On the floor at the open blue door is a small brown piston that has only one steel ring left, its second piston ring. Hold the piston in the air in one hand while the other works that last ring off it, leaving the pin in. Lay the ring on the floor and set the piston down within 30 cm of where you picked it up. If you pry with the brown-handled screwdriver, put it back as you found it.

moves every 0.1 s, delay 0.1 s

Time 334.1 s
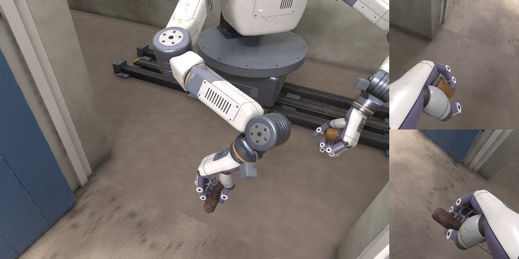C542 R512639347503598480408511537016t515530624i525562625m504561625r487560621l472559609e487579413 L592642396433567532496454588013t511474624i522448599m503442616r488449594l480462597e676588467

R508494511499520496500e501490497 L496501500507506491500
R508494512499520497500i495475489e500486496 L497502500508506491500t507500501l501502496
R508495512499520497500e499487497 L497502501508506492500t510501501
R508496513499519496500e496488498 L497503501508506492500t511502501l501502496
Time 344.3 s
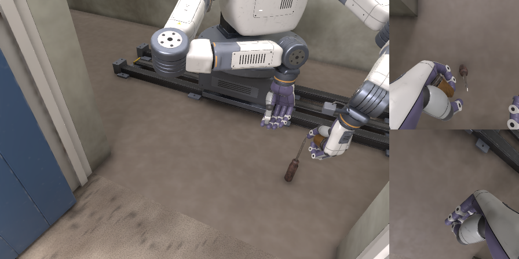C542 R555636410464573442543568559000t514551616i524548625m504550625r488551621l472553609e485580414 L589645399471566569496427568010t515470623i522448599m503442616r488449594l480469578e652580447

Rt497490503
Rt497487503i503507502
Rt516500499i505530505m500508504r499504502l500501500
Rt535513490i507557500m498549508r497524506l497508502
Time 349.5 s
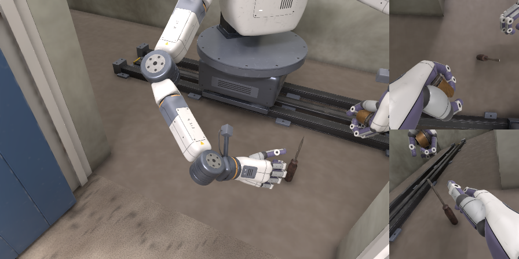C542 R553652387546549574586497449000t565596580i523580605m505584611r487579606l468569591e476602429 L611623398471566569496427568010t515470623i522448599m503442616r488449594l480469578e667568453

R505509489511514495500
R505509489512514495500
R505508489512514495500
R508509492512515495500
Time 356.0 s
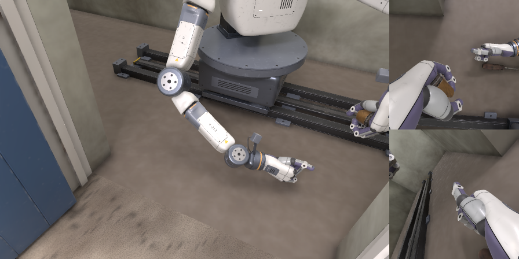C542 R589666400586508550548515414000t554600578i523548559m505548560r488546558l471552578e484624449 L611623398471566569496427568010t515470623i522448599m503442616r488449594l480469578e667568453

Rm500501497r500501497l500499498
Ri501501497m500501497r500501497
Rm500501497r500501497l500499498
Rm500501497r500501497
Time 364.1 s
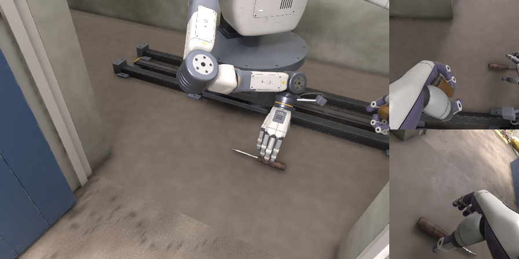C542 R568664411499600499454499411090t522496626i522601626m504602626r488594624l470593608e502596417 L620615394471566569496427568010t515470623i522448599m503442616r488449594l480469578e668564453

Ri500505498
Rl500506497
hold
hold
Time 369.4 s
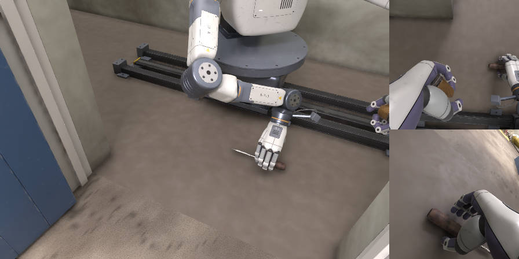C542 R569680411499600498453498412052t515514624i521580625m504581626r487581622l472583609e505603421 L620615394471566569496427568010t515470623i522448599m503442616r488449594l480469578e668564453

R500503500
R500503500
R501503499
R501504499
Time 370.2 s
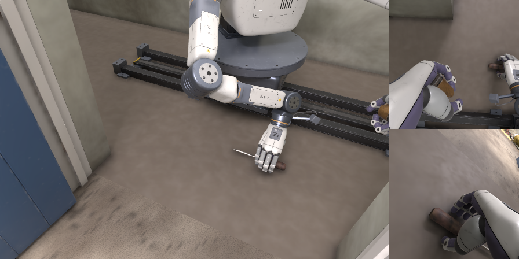C542 R569682410500600499454499411052t515513624i521580625m504581625r487581622l472583609e505603421 L620615394471566569496427568010t515470623i522448599m503442616r488449594l480469578e668564453

hold
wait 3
Rt500505500i500495500m500495499r500495500l500494500
R499500500m500495500 L500500500
Rt500505500i500495500m500495500r500495500l500494500
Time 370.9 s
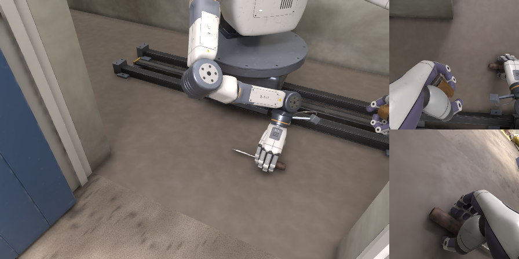C542 R569682411500600499454499411048t515515624i521577625m504578625r487578622l472579609e505604421 L620615394471566569496427568010t515470623i522448599m503442616r488449594l480469578e668564453

Rt500504500i500495500m500495500r500495500l500494500
Rt500504500i500496500m500495500r500495500l500494500
Rt500504500i500496500m500495500r500495500l500494500
R500500500t500504500i500496500m500495500r500495500l501495500
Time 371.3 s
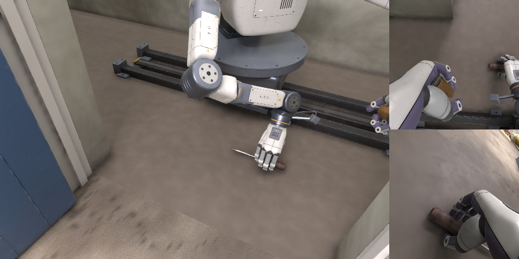C542 R569682411500600499454499411038t515519624i521571625m504572625r487572622l472572609e505604421 L620615394471566569496427568010t515470623i522448599m503442616r488449594l480469578e668564453

Rt500505500i500496500m500495500r500495500l501495500
Rt500505500i500496500m500495500r500495500l500495500
Rt500505500i500496500m500495500r500495500l500495500
Rt500505500i500496500m500495500r500494500l500495500
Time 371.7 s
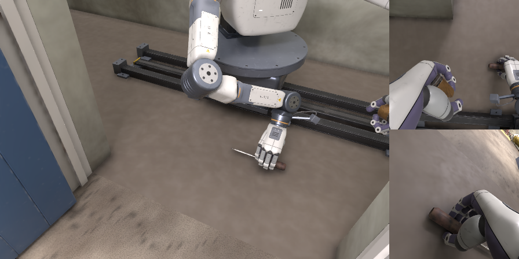C542 R569682411500600499454499411028t515523625i521566625m504565625r487565622l472565609e505604421 L620615394471566569496427568010t515470623i522448599m503442616r488449594l480469578e668564453

Rt500506500i500496500m500495500r500494500l500495500
Rt500506500i500496500m500497500r500494500l500495500
Rt500502499i500495500m500500499r500494500l500495500
Rt500509498i500498499m500498499r500498499l500499500
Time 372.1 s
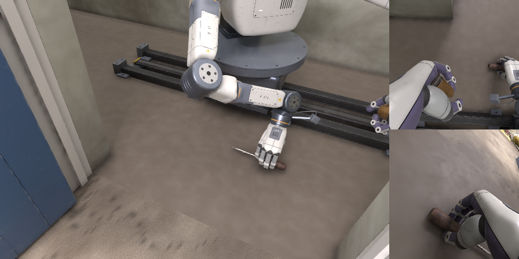C542 R569682411500600499454499411022t515525625i521563626m504562626r487559622l472559609e505604421 L620615394471566569496427568010t515470623i522448599m503442616r488449594l480469578e668564453

Rt501518495i500494497m500495498r500497499
Rt502526492i499490496m500494498
Rt501526492m500494498r501496499
Ri499488496m500493497
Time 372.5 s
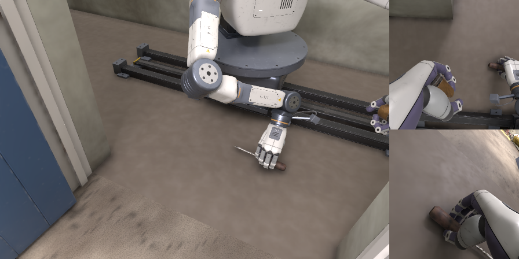C542 R569682411499600499454498411019t516527624i521563625m504561625r487558622l472559609e505604421 L620615394471566569496427568010t515470623i522448599m503442616r488449594l480469578e668564453

Rt500524492i500487496r501495498
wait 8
Rt499523492r500496498
hold
hold
hold
hold
hold
R500499500
R500497500t498523492
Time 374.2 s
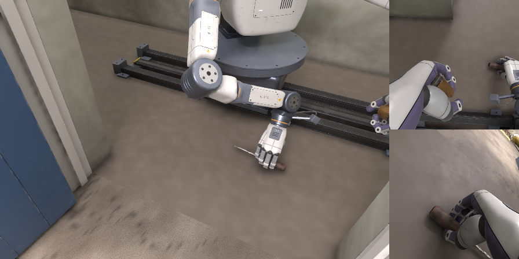C542 R569682411499600498454498411019t516528624i521563625m504561625r487558622l472559609e505604421 L620615394471566569496427568010t515470623i522448599m503442616r488449594l480469578e668564453

R500494500
R500492500
R500490500
R500488500
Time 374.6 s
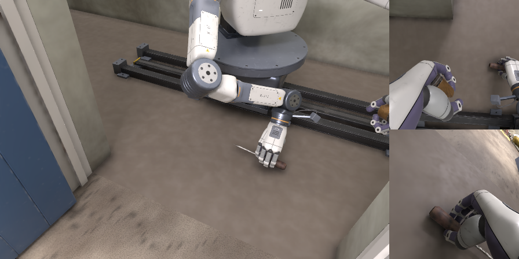C542 R569680411499600498454498411019t516527624i521563625m504561625r487558622l472559609e505603421 L620615394471566569496427568010t515470623i522448599m503442616r488449594l480469578e668564453

R500489500
R500491500
R500494500
R500495500
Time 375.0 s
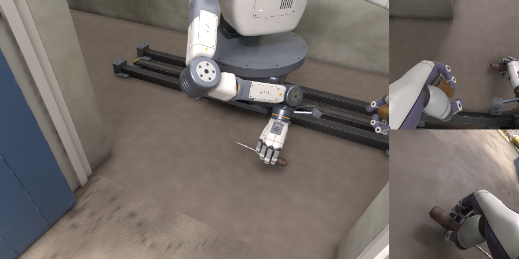C542 R569676411500600498454498411019t516527624i521563625m504561625r487558622l472559609e504602420 L620615394471566569496427568010t515470623i522448599m503442616r488449594l480469578e668564453

R500497500
hold
Rt497523493r501496499
hold
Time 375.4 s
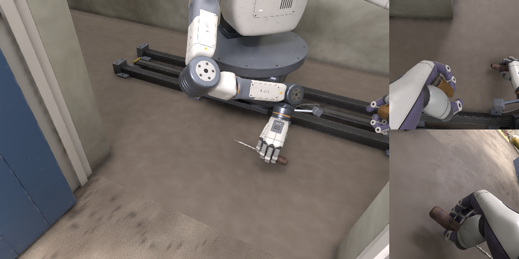C542 R569675411499600498454498411019t516527624i521563625m504561625r487558622l472559609e503601420 L620615394471566569496427568010t515470623i522448599m503442616r488449594l480469578e668564453

hold
R499497500503497501500
R498493501506494501500
R497489501509492501500
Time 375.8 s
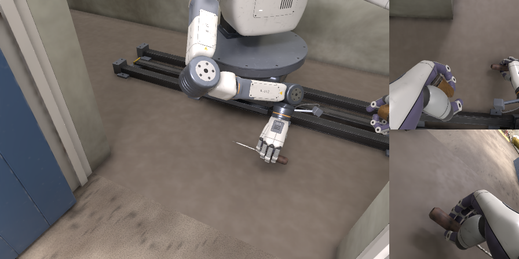C542 R569674411499600500455499411020t514527625i521562625m504561625r487559622l472559609e503601419 L620615394471566569496427568010t515470623i522448599m503442616r488449594l480469578e668564453

R497487502511490501500e488483492
R496484501512487501500
R496482501512486500500t500524492i499489496r501495498
R496480501512485499500
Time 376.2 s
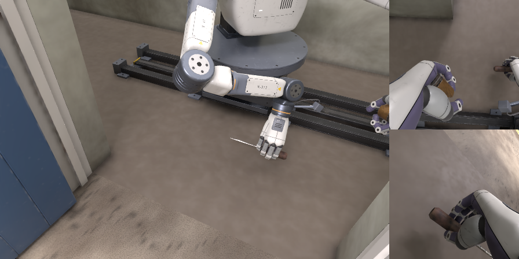C542 R567669412496599514468512406020t514527625i521562625m504561625r487559622l472559609e498594417 L620615394471566569496427568010t515470623i522448599m503442616r488449594l480469578e668564453

R496478501511484499500 L500500500
R496476500509483498500 L498502500
R496475500508483497500 L496506500500501500500
R496474499507482497500e480478498 L494510500500502500500
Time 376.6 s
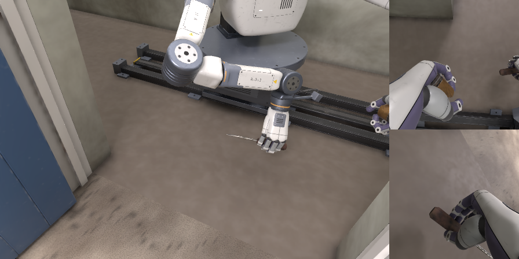C542 R565660413493596528490527404019t515527625i520562625m504561625r487559622l472559609e491587415 L620615394471566569496427568010t515470623i522448599m503442616r488449594l480469578e668564453

R495474499506482496500e480477499 L493512500499502500500
R495474499504482496500e479479501 L491513501499502499500
R494473500503482496500e479481503 L491514501499502499500
R494472499502482496500e480481504 L491514500499502500500
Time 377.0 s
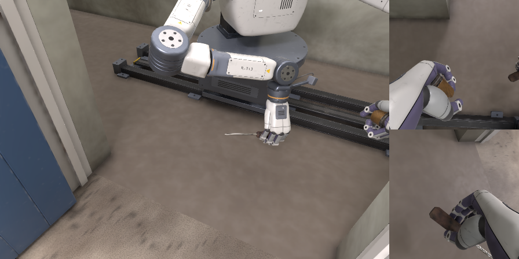C542 R563651413490594533513534407019t515527625i520562625m504561625r487559622l472559609e482578414 L617620394473567569497427569010t515470623i522448599m503442616r488449594l480469578e666566452

R494472499501482495500e480481505 L491515500499502500500
R494472500500482495500 L490514500499502500500
R493473500499482495500 L491514500499502499500
R493472500497482496500 L491514500499502499500
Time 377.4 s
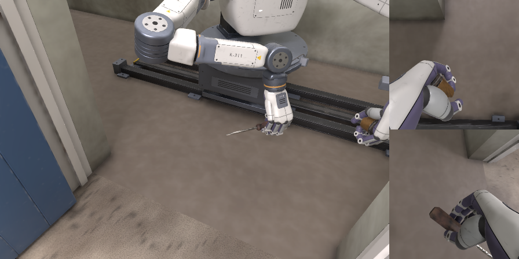C542 R561638413487594532542534416019t515527625i520562625m504561625r487559622l472559609e474570416 L613626394476567570499428569010t515470623i522448599m503442616r488449594l480469578e664569451

R493473500496482496500 L491515500499503500500
R493474500496482496500 L491514501499503500500
R493478501497482497500 L491514501
R495489502498482499500 L490514500499502499500
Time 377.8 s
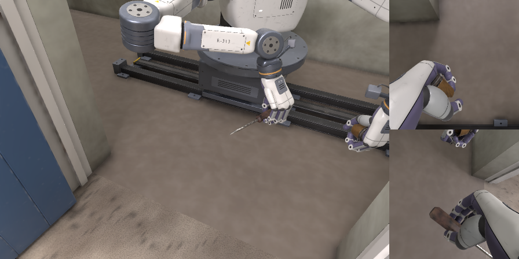C542 R558627412486596523564527428019t515527625i520562625m504561625r487559622l472559609e466565420 L609632394479568570502429570010t515470623i522448599m503442616r488449594l480469578e661572450

R497502503499482502500 L490515500499502499500
R499510503500481504500 L491515500499502500500
R500511504501481504500e505499496 L491514500499502500500
R499511503501481503500e504499497 L491514500499503500500
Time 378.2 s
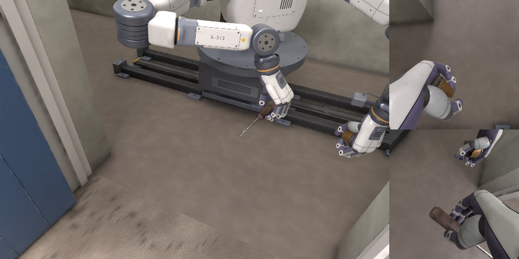C542 R556626413479596517580527447019t515527625i520562625m504561625r487559622l472559609e464564421 L605639394481569570503429571010t515470623i522448599m503442616r488449594l480469578e658575449

R499511503500481502500e505499497 L491514501
R499512503500481502500e505501497 L491515501499502499500
R500511503500481502500e505503497 L490514500499502499500
R500511502500482502500 L491514500499502500500
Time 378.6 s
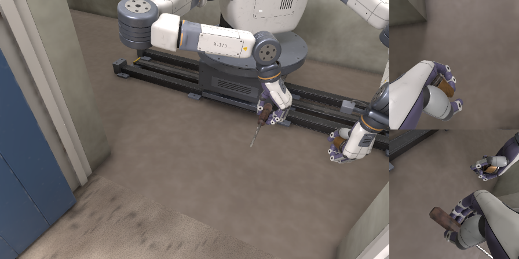C542 R555631414471595510591531471019t515527625i520562625m504561625r487559622l472559609e466563420 L602645395484570570505430571010t515470623i522448599m503442616r488449594l480469578e654578448

R500511503500482501500 L491515501499502500500
R500511502500481500500 L491514500499503500500
R500511502500481500500 L491513500
R500511502500481500500 L491514500499502499500
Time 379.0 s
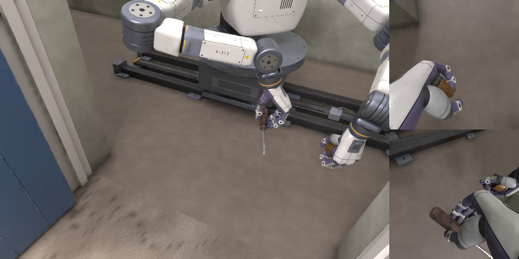C542 R555635415468595502595532496019t515527625i520562625m504561625r487559622l472559609e468565419 L598651395486570570508431572010t515470623i522448599m503442616r488449594l480469578e650581447

R500511502500481499500 L492513501499502499500
R500511502500481499500 L493510500499502500500
R501511501499482499500 L495509500499501500500
R502511501499481498500 L496507500499501500500
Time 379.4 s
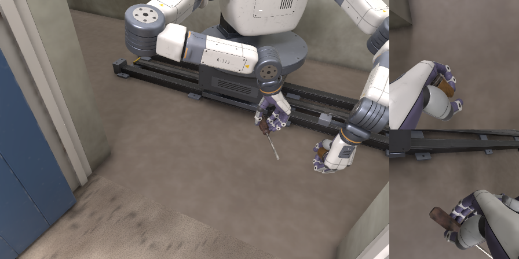C542 R555640415469595493592531522019t515527625i520562625m504561625r487559622l472559609e469567418 L595656395489571570509431572010t515470623i522448599m503442616r488449594l480469578e646583446

R502510501500481497500e504502498 L496505500
R502510501500481497500
R502511501499482497500 L499501500
R502511501499482497500
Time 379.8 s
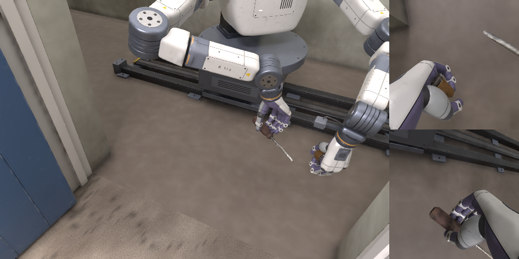C542 R556644415475596486586529543019t515527625i520562625m504561625r487559622l472559609e471569417 L593658395489571569510432572010t515470623i522448599m503442616r488449594l480469578e644585446

R502510501500483497500
R502508501500485497500
R501507501499488497500
R501505500499491497500
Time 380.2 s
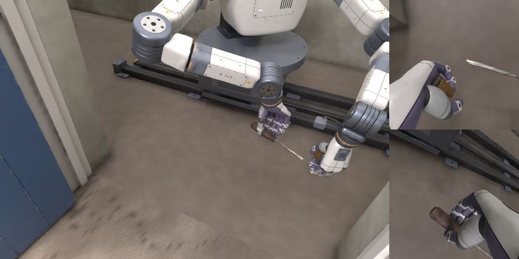C542 R557649416484597480572526564019t515527625i520562625m504561625r487559622l472559609e473572417 L593659395489571569510432572010t515470623i522448599m503442616r488449594l480469578e644585446

R501504500500494498500
hold
R500500500500499500500
hold
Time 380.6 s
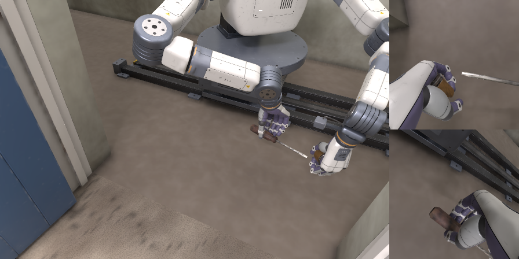C542 R558651416489597478566524571019t515527625i520562625m504561625r487559622l472559609e473573417 L593658395489571569510432572010t515470623i522448599m503442616r488449594l480469578e644585446

R500500500
hold
R501500499503500497500
R502499498508499491500
R502499496511499486500
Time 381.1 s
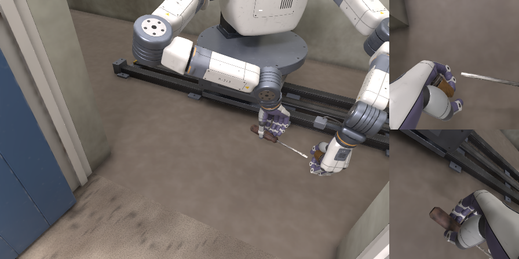C542 R558651416492598481567520572019t515527625i520562625m504561625r487559622l472559609e473573417 L593658395489571569510432572010t515470623i522448599m503442616r488449594l480469578e644585446

R502500495513499484500t500523493m501492497
R503500496513499484500
R503500496513499484500
R503500496513499484500e498516507
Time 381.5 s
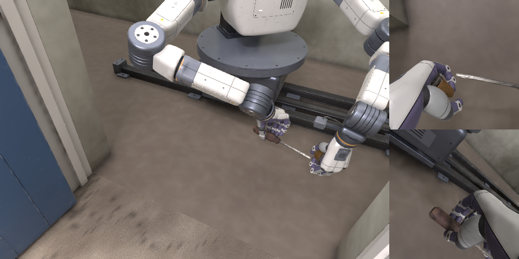C542 R560651415514599499567492574019t515527625i520562625m504561625r487559622l472559609e469579421 L593658395489571569510432572010t515470623i522448599m503442616r488449594l480469578e645585446

R503501496513499484500e501516506
R503501496513499484500
R503501496513499484500
R503501496513499484500
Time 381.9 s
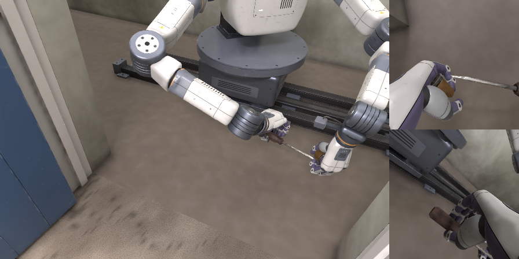C542 R562651414536592518560463570019t515527625i520562625m504561625r487558622l472559609e469586424 L593658395489571569510432572010t515470623i522448599m503442616r488449594l480469578e644584446

R504501496513499485500
R503501497510499488500
hold
hold
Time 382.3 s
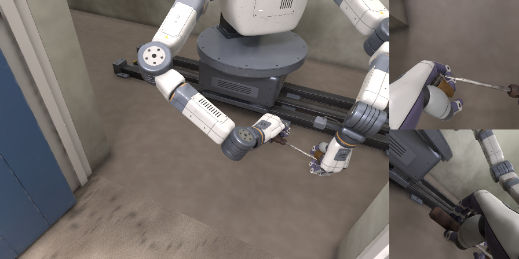C542 R564651413552579532550441563019t515527625i520562625m504561625r487558622l472559609e473594426 L593658395489571569510432572010t515470623i522448599m503442616r488449594l480469578e644585446

R500500500500500500500
R500500500
hold
hold
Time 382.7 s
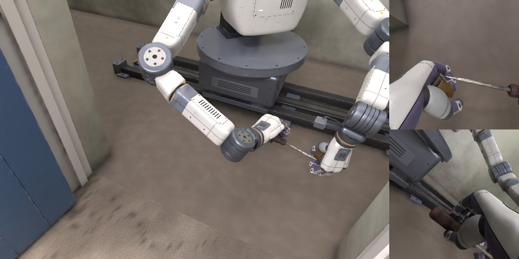C542 R564651413552579533550441563019t515527625i520562625m504561625r487558622l472559609e473595426 L593658395489571569510432572010t515470623i522448599m503442616r488449594l480469578e644585446

R501498499
R502497498
R503497498
R503499499
hold
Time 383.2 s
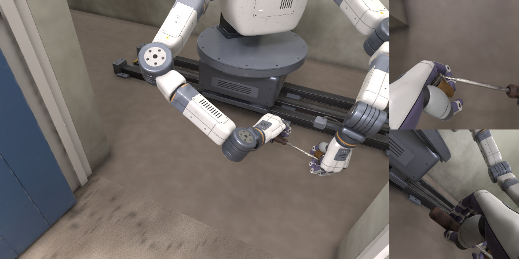C542 R565650412552579533550441563019t515527625i520562625m504561625r487558622l472559609e474595426 L593658395489571569510432572010t515470623i522448599m503442616r488449594l480469578e644585446

R501500500
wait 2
R500500499
R501500498
Ri501490497
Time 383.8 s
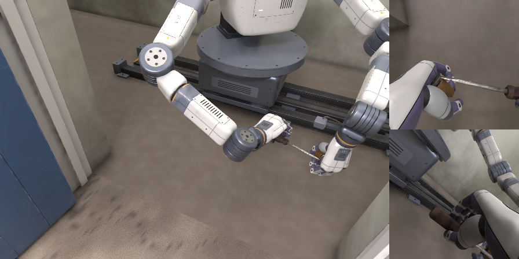C542 R566650412552579533550441563019t515527625i520562625m504561625r487558622l472559609e474595426 L593658395489571569510432572010t515470623i522448599m503442616r488449594l480469578e644585446

R501499498
R501499498
R501499498
Lt501506502l502496507
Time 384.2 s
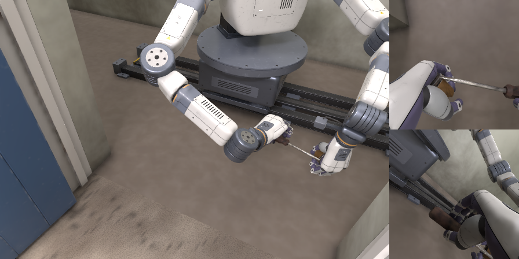C542 R566650411552579533550441563019t516527625i522562625m504561625r488558622l472559609e475595425 L593658395489571569510432572009t515469623i522448599m503442616r488449594l480469578e644585446

Lt501510503l501493509
Lt502509503l500492510
Lt500503501l500492508
Lt498497500l501498502
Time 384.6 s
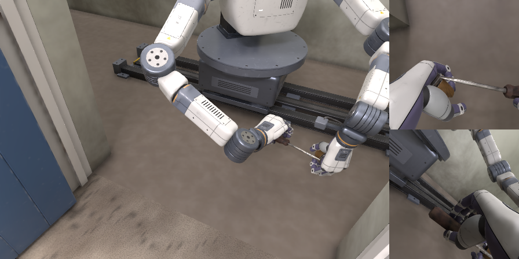C542 R566650411552579533550441563019t516527625i522562625m504561625r488558622l472559609e475595425 L593658395489571569510432572020t517481626i522448599m503443616r488450594l479463587e644585446

R501500499 Lt495491499l502503496
R501500498
R502499498
R502499497500500500500e503504500 Lt501489497l503507490
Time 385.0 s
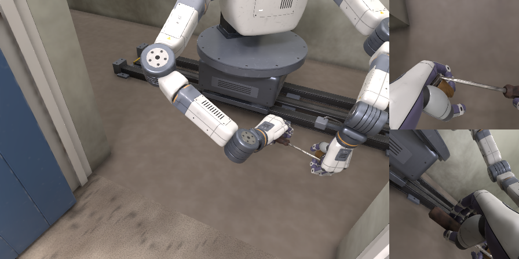C542 R566650411552579533550441563019t516527625i522562625m504561625r488558622l472559609e475595425 L594658394489571569510431572019t514479626i522448599m503443616r488450594l480462588e644585446

R502499497e503505501 Lt502486496l502507490
R503499497 Lt502485496l502507490
Lt499488497l503505491
R502499497 Lt497494499l503501497
